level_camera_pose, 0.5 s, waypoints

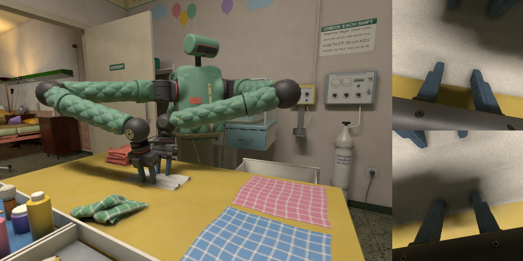R -192 307 733, 9 98 19, 90 0 -44, 40. L -151 307 816, -9 98 -18, -90 0 44, 39. Base. Camera 1143, 0 16 99, 100 2 0
R452577433509598519590500456040 L462577454491598482410500544039 B500500500

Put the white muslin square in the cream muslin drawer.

R452577433509598519590500456032 L462578454491598482410500544031
